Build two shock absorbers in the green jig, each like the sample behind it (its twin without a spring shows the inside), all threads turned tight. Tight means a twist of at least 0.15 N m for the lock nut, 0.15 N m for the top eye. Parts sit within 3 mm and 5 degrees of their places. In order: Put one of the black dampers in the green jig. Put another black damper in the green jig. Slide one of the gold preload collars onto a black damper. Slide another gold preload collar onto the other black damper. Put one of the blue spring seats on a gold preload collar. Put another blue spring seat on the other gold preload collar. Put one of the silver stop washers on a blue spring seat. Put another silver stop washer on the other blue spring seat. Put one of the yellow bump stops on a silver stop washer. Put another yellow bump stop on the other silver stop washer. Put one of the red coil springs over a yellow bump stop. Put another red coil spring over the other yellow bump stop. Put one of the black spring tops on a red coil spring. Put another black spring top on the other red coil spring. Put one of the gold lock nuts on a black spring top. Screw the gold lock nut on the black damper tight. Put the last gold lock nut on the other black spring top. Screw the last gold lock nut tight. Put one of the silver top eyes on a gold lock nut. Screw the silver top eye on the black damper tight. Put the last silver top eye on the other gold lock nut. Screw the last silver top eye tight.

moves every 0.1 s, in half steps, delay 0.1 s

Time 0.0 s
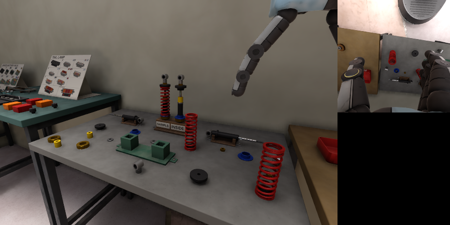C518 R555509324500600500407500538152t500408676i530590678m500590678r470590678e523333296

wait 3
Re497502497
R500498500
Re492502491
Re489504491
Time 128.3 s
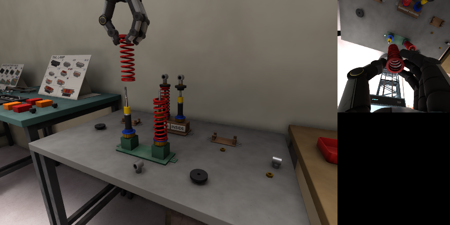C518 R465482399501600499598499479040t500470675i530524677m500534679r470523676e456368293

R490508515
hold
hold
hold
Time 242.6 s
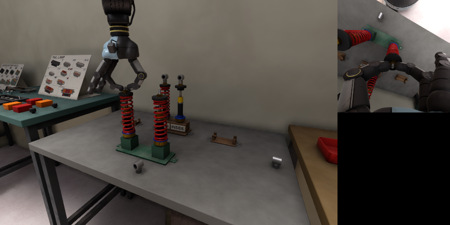C518 R461525403500600500402500518010t500480658i530610669m500514660r470609669e475383315

R501502501500598500500i500492505r500496502
R501502501500596500500i500494503r500495503
R501502501500594500500i500497501r500495503
R503502500501592501500i500498500r500495503
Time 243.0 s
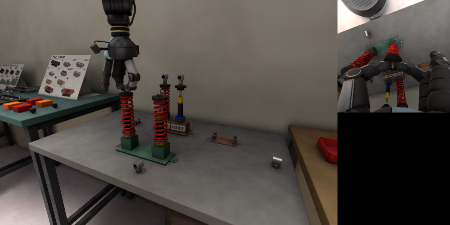C518 R461525404500600500439500580010t500480658i530600674m500514660r470605672e466381317

R503502500501592501500i500497501
R501502499500594500500i500496502r500498501
R501502499500594500500
R501502499500594500500
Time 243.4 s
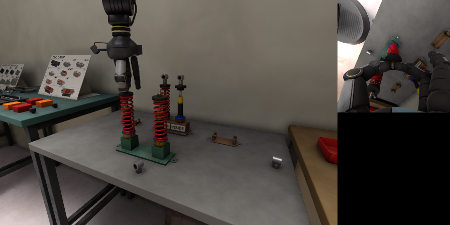C518 R462525404500600500506500600010t500480658i530597675m500514660r470601674e458379318

R503502497500594500500
R501502499500592500500r500499500
R501502499501592499500
R502502496501594499500t500506497m500490495
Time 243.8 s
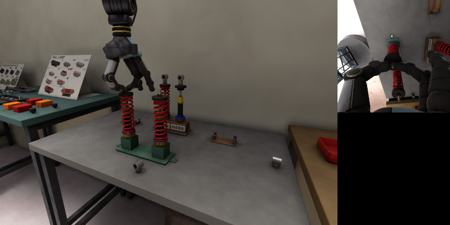C518 R462525404500600500569500572010t500480658i530595676m500514660r470600674e451379319

R499502496500594500500t500501500m500499500r500501500
R497502497500578500500t500499500m500501500
R499502499500542500500
Rt500498500m500501500
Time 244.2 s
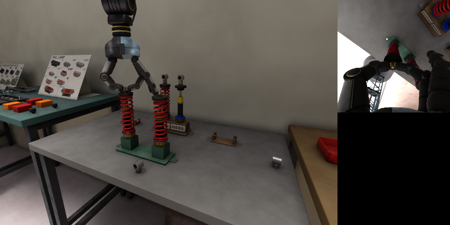C518 R462525403500600501599500514011t500480658i530595676m500514661r470601674e444379320

Rt500498500m500502500
Rt500495500i500502499m500506500r500502499
R500500500500500500500t500496500i500516491m500508500r500512492
Rt500498500i500520488r500513491
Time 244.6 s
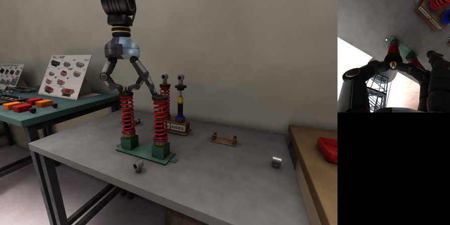C518 R462526403500600500600500509016t500477658i530595676m500517660r470601674e443379320

Ri500520488m500502500r500514491
R500500500500486500500t500501500i500515490r500514489
R500500500500448500500i500510492r500511491e524500496
R501500501500418500500i500506495
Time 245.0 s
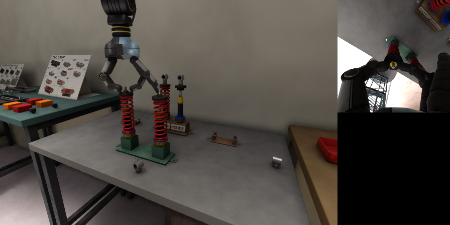C518 R462526403500600500599500512023t500475658i530619662m500522661r470617663e444379320

R501498501500408500500i500505496r500504497
R499498501500406500500
R499500501500406500500i500502498
R500500500500406500500i500501499
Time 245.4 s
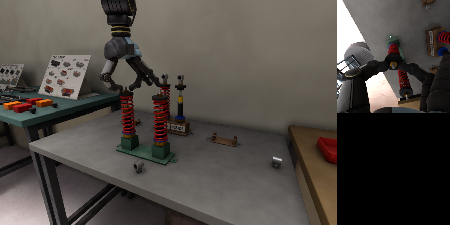C518 R462525404500600501571500571022t500476658i530624658m500522660r470625657e451379319

R500500500500406500500
R499500499500406500500
R499500499500406500500
R500500500500406500500
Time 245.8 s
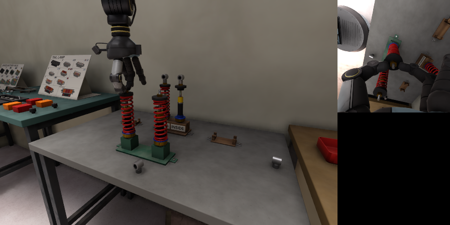C518 R462525404500600501507499600022t500476658i530624657m500522660r470625657e458379317

R500500500499406499500
R500500500499406499500
R500500500500406500500e544510494
R500500500500406500500
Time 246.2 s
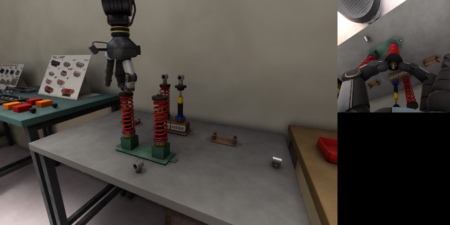C518 R461526404501600501440500580022t500476658i530624657m500522660r470625657e465380316

R500500500500406500500
R497500500499408501500
R499500499500408500500
R501500499500406500500
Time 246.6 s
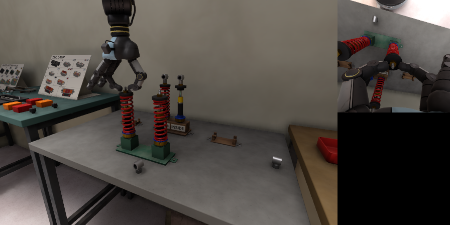C518 R461526404500600501402500521022t500476658i530624657m500522660r470625657e475383315

R501500499499406499500
R501500499499406499500
R501500499500406500500t500503500m500497500
R500500500500406500500t500505500m500494500
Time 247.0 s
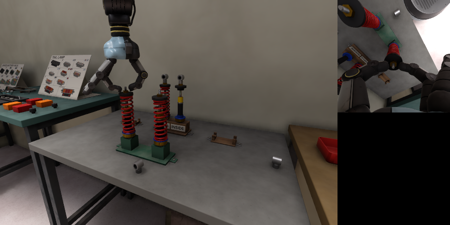C518 R461526403500600500412500452022t500476658i530624657m500522660r470625657e483386314

R500500500500408500500
R500500500500408500500t500504500m500494500e554528496
R501500499500414500500t500503500m500494500
R501500499500444500500t500499500m500494500
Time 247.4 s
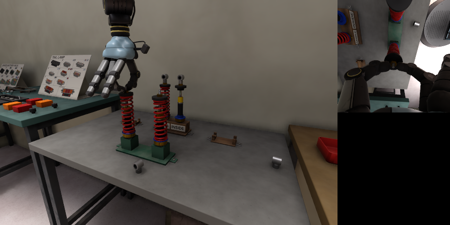C518 R461525403500600500464500407012t500480658i530624657m500516661r470625657e494391313

R499500499500486500500t500502498i500499501m500494497
R497500497500540500500t500508494i500495504m500486491r500496503
R499502499500580500500t500515490i500493506m500479484r500493506
R497500500500596500500t500516490i500493506m500477483r500492506
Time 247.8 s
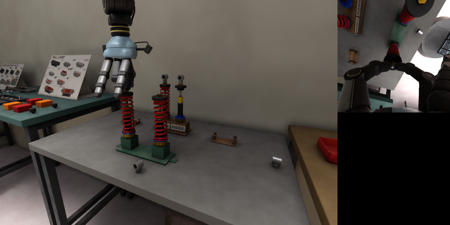C518 R462526403500600500476500403009t500480658i530623658m500513661r470623658e496392313

R499500501500598500500t500518490i500492506m500475483r500492506
R499500501501598501500i500492506r500492506
R499500501501598501500i500492506r500492505
R499500501500596500500i500492505m500474482r500492505
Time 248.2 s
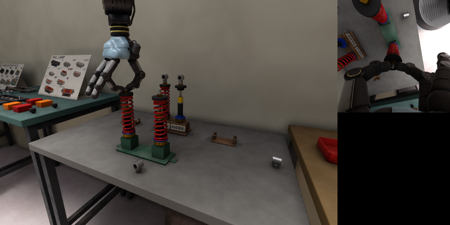C518 R461526403500600501417501444009t500481658i530614666m500513661r470614666e485386314

R499502501499596501500i500492505r500492505
R499502501499596501500r500492505
R500502503500596500500i500494503r500492505
R500502503500598500500
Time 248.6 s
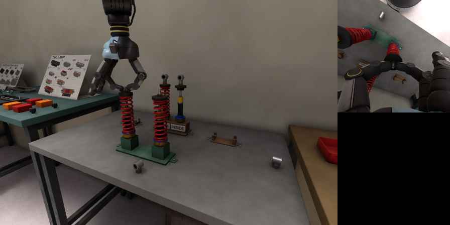C518 R461525403500600500401500513009t500481658i530605672m500514661r470604672e475383315

R501502501501598501500i500495502r500496502
R503502500501596501500i500495502
R503502500500596500500i500495502e469494505
R501502501500592500500
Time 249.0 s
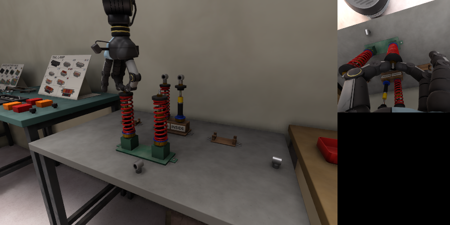C518 R461525404500600500435499576009t500481658i530598675m500514661r470598675e466381317

R501502501500582500500r500498500
R500502500501572499500
R501502499501568499500
R501502499500568500500r500499501
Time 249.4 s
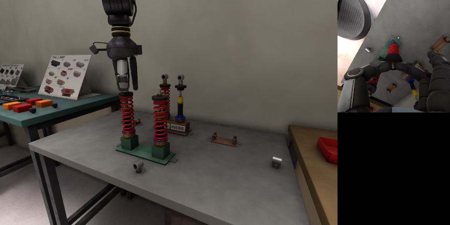C518 R462525404500600500493500600009t500481658i530595676m500514661r470596676e460380318

R503502500500570500500
R503502500500570500500
R501502499500568500500
R501502499500556500500
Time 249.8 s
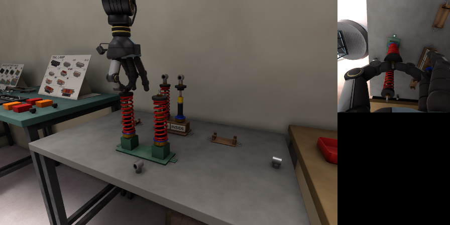C518 R462525404500600500543500590009t500481658i530595676m500514661r470595676e454379319

R500502500501530499500
hold
hold
R501502499500520500500
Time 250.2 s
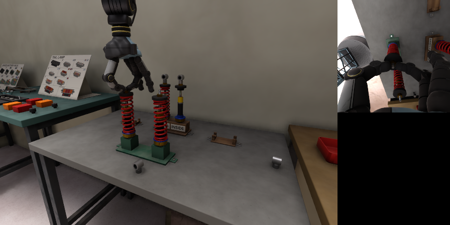C518 R462525404500600501565499576009t500481658i530595676m500514661r470595677e451379319

R501502499500540500500
R501502499500548500500
R501502499500546500500
R501502499500530500500
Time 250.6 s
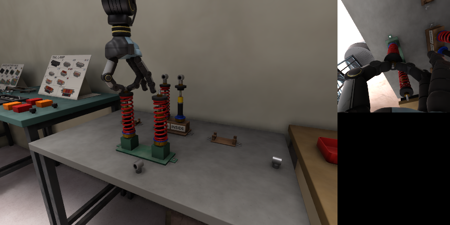C518 R462525404500600500580500559009t500481658i530595676m500514661r470595677e449379319

hold
hold
R501502499500512500500
R501502499500524500500
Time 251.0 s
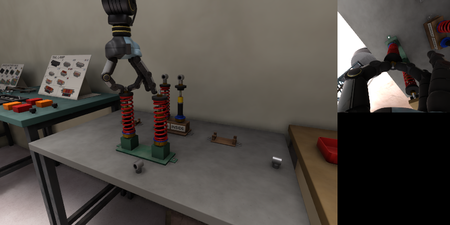C518 R462525404500600500587500549009t500481659i530595676m500514661r470595677e448379319

R501502499500530500500
R501504499501528499500
R500504500501518499500
hold
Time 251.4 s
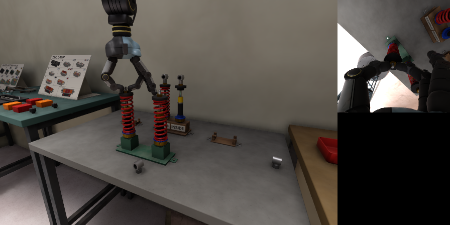C518 R462525404500600501595500532010t500480659i530595676m500514661r470595677e446378319

hold
R500504500499498499500t500514491m500478486
R501504499499496499500t500505497m500492496
R501504499500496500500t500499500m500500501
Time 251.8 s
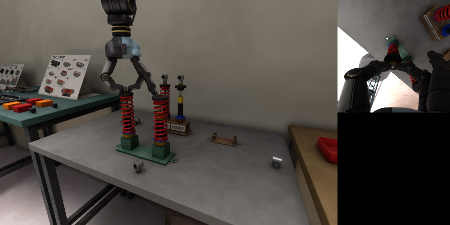C518 R462525404500600501596500529010t500480659i530595676m500514662r470595677e446378319

R500504500500496500500m500501500
R499502499500492500500t500499500
R497502500500482500500t500498500m500502500
R499502499500462500500t500496500m500504500
